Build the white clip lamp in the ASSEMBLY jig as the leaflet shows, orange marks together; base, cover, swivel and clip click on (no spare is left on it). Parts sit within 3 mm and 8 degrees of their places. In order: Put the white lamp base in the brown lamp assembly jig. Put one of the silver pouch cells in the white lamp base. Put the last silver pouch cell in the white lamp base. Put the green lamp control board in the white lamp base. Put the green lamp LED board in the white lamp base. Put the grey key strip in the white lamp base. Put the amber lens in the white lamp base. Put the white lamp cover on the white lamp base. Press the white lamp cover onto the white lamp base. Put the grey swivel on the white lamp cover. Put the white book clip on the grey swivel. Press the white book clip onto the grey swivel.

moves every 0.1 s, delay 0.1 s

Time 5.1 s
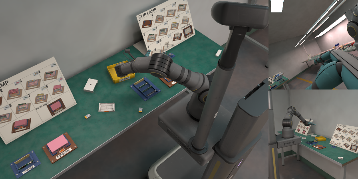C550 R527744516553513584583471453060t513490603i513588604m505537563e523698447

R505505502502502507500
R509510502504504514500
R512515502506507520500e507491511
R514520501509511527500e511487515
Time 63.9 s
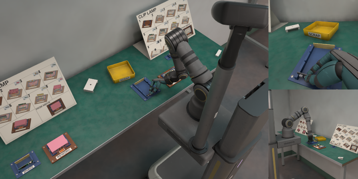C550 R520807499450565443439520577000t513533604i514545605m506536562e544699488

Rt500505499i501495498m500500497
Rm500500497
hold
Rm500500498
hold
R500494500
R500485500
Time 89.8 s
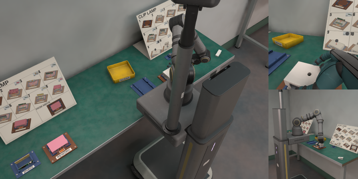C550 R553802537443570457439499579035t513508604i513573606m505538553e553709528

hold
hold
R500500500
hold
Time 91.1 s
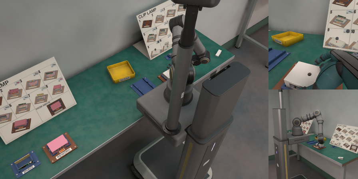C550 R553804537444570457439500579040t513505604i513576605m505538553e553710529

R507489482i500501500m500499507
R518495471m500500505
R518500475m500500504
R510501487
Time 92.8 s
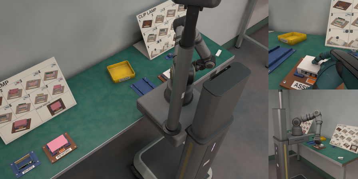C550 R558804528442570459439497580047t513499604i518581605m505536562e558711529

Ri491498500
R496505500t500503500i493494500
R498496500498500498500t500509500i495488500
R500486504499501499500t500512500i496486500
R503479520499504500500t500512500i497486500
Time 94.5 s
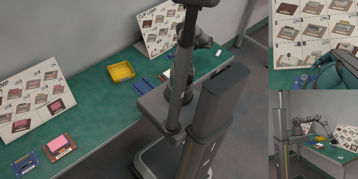C550 R562800581427564474467501594021t513516605i513562605m505536563e562719531

hold
R500500500
hold
hold
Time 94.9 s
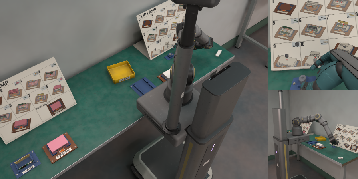C550 R562800581427564476468500595021t513516605i513563605m505536563e563720531

hold
R500500499
hold
R500500500
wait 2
R500500500
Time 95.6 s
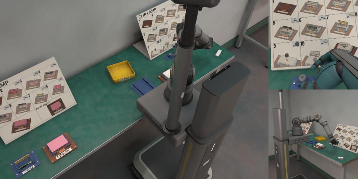C550 R562800581427564476469500595021t513516605i513563605m505536563e563720531

R496503500
R488507501
R483511501
R484512500
R488512499e493506502
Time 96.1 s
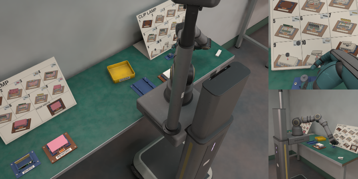C550 R559802581427564476469500595021t513516605i513563605m505536563e561720531

R491512498e493507502
R494510499
hold
hold
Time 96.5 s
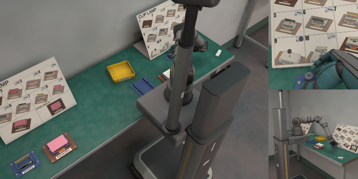C550 R555807580427564476469500595021t513516605i513563605m505536563e559723532

hold
Rt500504500i500498500
Rt500506500i500496500
Rt500506500i500496500
R499500500t500506500i500496500
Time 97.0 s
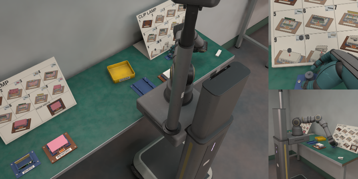C550 R555807581427564476469500595016t513520605i513561605m505536563e559723532

Rt500505500i500496500
Rt500505500i500496500
Rt500505500i500496500
Rt500505500i500496500
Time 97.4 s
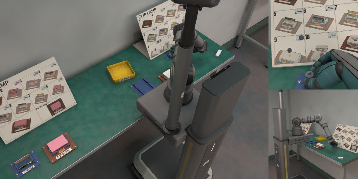C550 R555807581427564476469500595009t513525605i513557605m505536563e559723532

Rt500500499i500496500
Rt500504498i500498499m500500499
Rt500508497i500494498m500500498
Rt501513496i501491497m500500497
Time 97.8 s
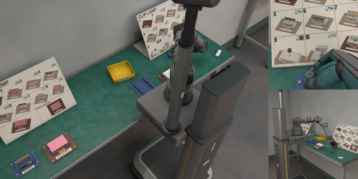C550 R555807581427564476469500595006t513526604i513555605m505536562e559723532

R499499500i502490497
Ri502490497m500500497
Rm500500497
hold
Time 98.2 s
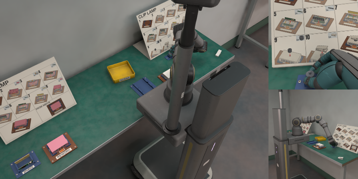C550 R555807580427564476469500595005t513528604i513554605m505537559e559723532

Rm500500497
hold
R500495501
R500486501m500500498
R499477494
R498472482
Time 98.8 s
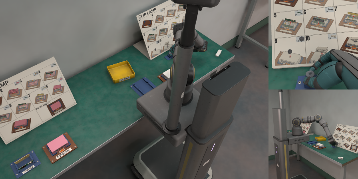C550 R555806581427564476469500595005t513528604i513554605m505537556e559722531

R497475466m500501498
R497483452
R496491443
R496496439
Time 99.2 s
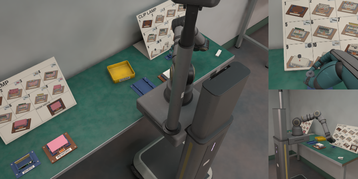C550 R554797571427564477469500595005t513528604i513554605m505537553e556710529

R496497438
R496497437
R496501445
R497509457
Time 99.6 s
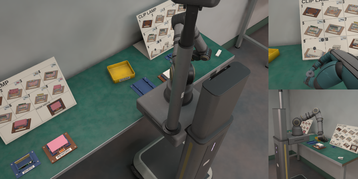C550 R553795549427564477469499595005t513528604i513554605m505538553e555703526

R498513474
R499510487
hold
hold
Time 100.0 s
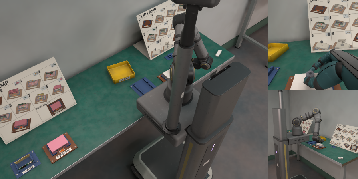C550 R552798537427564476469500595005t513528604i513554605m505538553e556704526

hold
R500503500501500499500
R500507499503500498500
R500509499
R500508499
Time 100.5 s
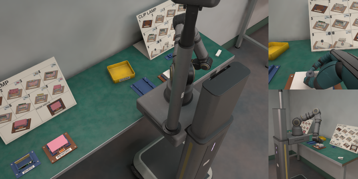C550 R552800536428565477469499595005t513528604i513554605m505538553e557705527

R500505500
hold
hold
hold
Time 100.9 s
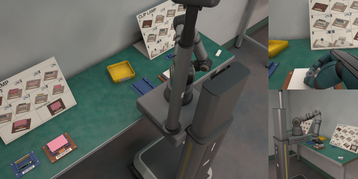C550 R553802536428566478468498595005t513528604i513554605m505538553e557707527

R499501500t500505499i500495499
Rt500499500i500499500
Ri500501500
Rt500498500i501501500
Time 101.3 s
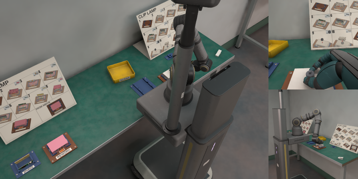C550 R553802536428566478469498595006t514528604i513555605m505538553e557707527

R500500500i500501500
R500498501
R500492502e496496498
R500487503t499499500e494492496
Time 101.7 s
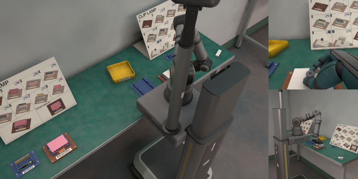C550 R553802536428566478469498595008t514526604i513557605m505538553e557707527

R500488502
hold
Rt500497500m500499503
Ri500499500m500499506
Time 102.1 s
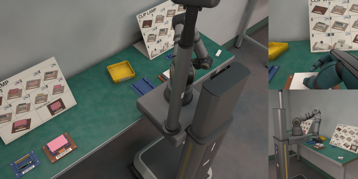C550 R553798537428566478469498595009t513526604i513557605m505538553e556704526

Rt500497500m500499507
hold
Rt500502500i500498500m500500505
Rt500504500i500495500
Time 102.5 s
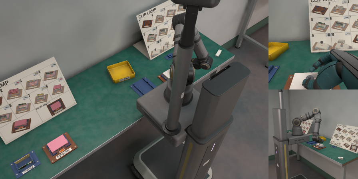C550 R553798537428566478469498595011t513523604i513556605m505536559e556704526

hold
Rt500504500i500495500
Ri500495500
Rt499503500
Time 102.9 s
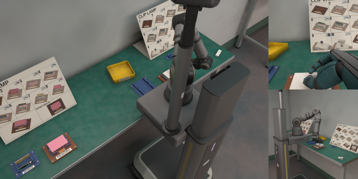C550 R553798537428566478469498595004t513527604i513551605m505536563e556704526

Rt499503500
Rt500501500i501497499
Rt501505499i501493498m500500498
R500503500t500499500i500499500m500501500
R500506500t500503499i500497499m500500499
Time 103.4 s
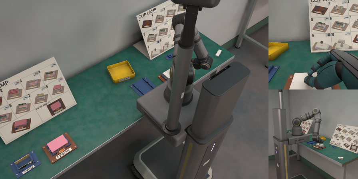C550 R553798537428566478469498595000t513530604i514546605m505536562e556704526

R500508500t501506498i501495498m500500498
R500508500500500500500t500500501i500504501m500500501
R500508500t500501500i500501500m500500501
Rt499505499i500496499m500500499
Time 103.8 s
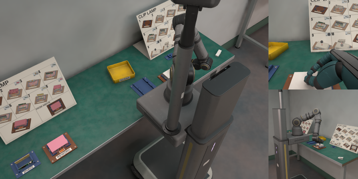C550 R553800537428565478468497595000t514531604i515544604m505537561e556706527

Rt500509497i501492497m500500497
hold
Rt499508497i500493497m500500497
R499504499t499506498i500495498
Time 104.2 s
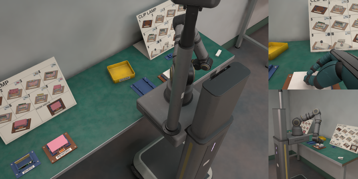C550 R553800537427565478468497595000t515531604i516544604m505537559e557706527

R499494500500499500500t500502499i500498499m500500501
R498484503500498500500t500499500i500501500
R494478513500492500500i500502500
R489479522499486500500t500493501i499508501m500500502
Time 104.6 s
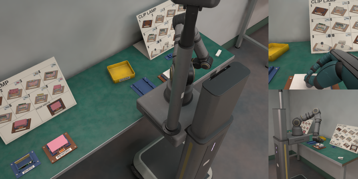C550 R553797538428565477467497594000t514531604i515544604m505537559e556704526

R486486528499481500500t499489500i498514501m500500502
R485492529498481501500t499486500i498516501m500500502
R485498530499481501500i499513501
R485501530499481500500i499507500
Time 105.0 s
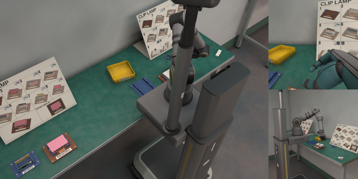C550 R548792547434564460447498585015t513520604i513558605m505536561e552702525

R485505529499480500500m500500501
R485509529499480500500
R484514528499480500500
R485517527499482500500
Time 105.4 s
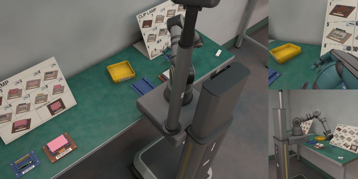C550 R543794557446563444427499569021t513516604i513563605m505536562e550709528

R489513518499488500500
R495507509
hold
hold
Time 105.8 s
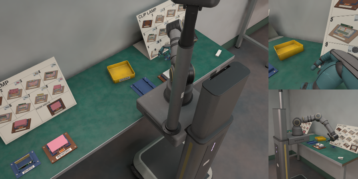C550 R540798562455562436418500558022t513515604i513563605m505536563e550719531

hold
B499498500
B497492500
R500500500 B493483500
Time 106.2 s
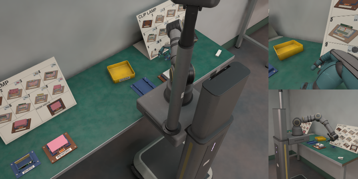C550 R540798562455563437419500558022t513515604i513563605m505536563e550719531

B489473500
B485464501
B482457501
B479450501
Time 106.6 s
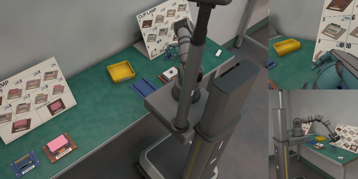C550 R552798566455563437418500558022t513515604i513563605m505536563e560719534

B476444501
B474438501
B473435501
B472433501
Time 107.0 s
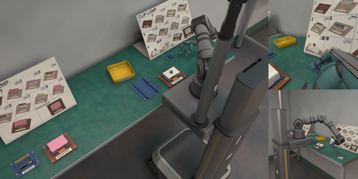C550 R577798572455563436418500558022t513515604i513563605m505536563e583719540

B471432501
B471432501
B473435501
B474438501
